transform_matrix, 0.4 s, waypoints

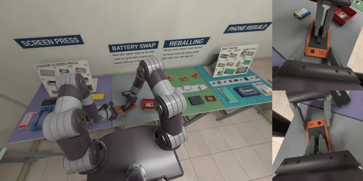R 366 -9 38, -24 49 -84, 89 45 1, 14. L 339 42 22, 35 -68 -64, -89 -45 0, 77. Base. Camera 13 -15 731, 57 -12 -81, -21 -98 0
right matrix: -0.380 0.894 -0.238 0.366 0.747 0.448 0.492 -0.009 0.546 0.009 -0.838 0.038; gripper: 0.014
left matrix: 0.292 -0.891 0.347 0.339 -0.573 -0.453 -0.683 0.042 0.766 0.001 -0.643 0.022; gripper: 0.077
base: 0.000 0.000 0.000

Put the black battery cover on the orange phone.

right matrix: -0.377 0.896 -0.234 0.366 0.753 0.444 0.486 -0.009 0.539 0.007 -0.842 0.037; gripper: 0.028
left matrix: 0.279 -0.894 0.352 0.339 -0.582 -0.449 -0.678 0.042 0.764 -0.015 -0.645 0.022; gripper: 0.067
